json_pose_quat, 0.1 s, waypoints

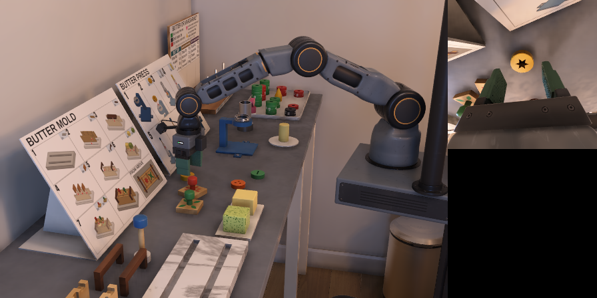R 571 307 921, 0 0 -100, 0 -100 0, 62. Base. Camera -128 1602 1538, 39 -85 -36, -91 -42 0
{"arm": {"position": [0.571, 0.307, 0.921], "rotation": [0.001, 1.000, 0.000, 0.002], "gripper": 0.062}, "base": [0.000, 0.000, 0.000]}

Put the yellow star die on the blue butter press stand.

{"arm": {"position": [0.577, 0.306, 0.912], "rotation": [0.000, 1.000, 0.000, 0.000]}}
